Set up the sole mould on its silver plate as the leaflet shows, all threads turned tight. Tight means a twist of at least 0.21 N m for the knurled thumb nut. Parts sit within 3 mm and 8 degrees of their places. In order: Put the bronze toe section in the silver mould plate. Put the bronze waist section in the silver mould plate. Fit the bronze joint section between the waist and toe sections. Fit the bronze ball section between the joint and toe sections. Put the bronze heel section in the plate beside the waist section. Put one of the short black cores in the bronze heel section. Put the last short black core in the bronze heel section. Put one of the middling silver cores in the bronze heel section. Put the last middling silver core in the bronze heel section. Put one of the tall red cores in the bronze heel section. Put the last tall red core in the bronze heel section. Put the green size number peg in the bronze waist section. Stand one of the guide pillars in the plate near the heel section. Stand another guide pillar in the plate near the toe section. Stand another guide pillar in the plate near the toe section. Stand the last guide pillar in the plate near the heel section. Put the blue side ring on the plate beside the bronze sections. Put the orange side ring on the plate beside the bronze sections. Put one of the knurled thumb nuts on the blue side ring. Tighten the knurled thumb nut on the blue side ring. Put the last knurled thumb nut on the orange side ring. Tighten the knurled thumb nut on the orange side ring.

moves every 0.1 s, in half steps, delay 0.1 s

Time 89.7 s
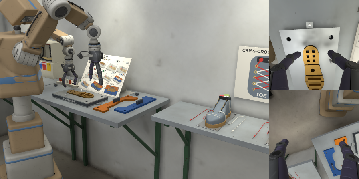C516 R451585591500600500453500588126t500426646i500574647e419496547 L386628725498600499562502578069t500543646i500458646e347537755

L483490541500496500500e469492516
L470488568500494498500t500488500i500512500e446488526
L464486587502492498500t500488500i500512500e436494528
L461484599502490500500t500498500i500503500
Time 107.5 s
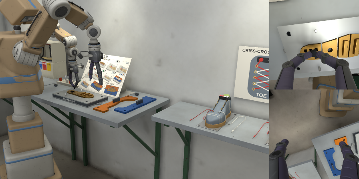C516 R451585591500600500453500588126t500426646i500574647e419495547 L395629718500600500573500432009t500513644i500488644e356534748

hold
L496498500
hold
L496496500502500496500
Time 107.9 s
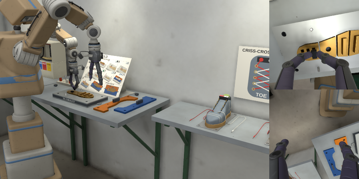C516 R451585591500600500453500588126t500426646i500574647e419495547 L395630717500600500571500429009t500513644i500488644e358535746

L496496498511500487500
L494496494521500479500
L491498493526500472500
L490498495528500470500
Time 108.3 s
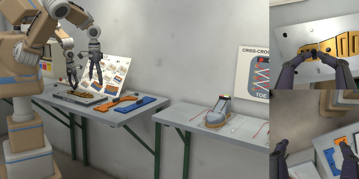C516 R451585591500600500453500588126t500426646i500574647e419495547 L395630717513598512571500429009t500513644i500488644e359534745

L490498495528502470500e539490453
L492498495524502474500e544484441
L494498496517502483500
hold
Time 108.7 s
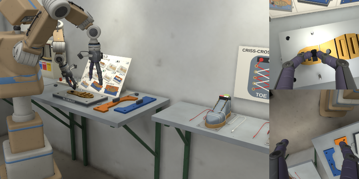C516 R451585591500600500453500588126t500426646i500574647e419496547 L394630716529592527570499428009t500513644i500488644e366532737

hold
hold
hold
hold
L496496502
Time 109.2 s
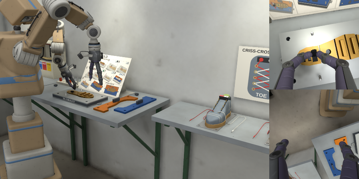C516 R451585591500600500453500588126t500426646i500574647e419496547 L394630716530591529570500428009t500513644i500488644e367531735

hold
L496498502
hold
hold
L498498502491498511500
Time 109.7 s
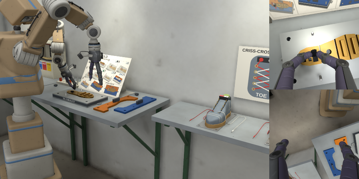C516 R451585591500600500453500588126t500426646i500574647e419496547 L394630716530591529570500428009t500513644i500488644e367531735

L500498504479498519500
L502498506473500522500
L504498506471500522500
L504496506472500524500
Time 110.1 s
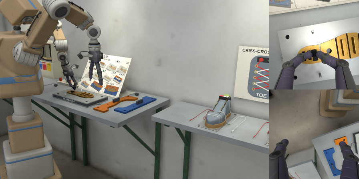C516 R451585591500600500453500588126t500426646i500574647e419496547 L394631717518597516570499429009t500513644i500488644e359532744

L504496504474500524500
L502496502483500513500
hold
L496498500
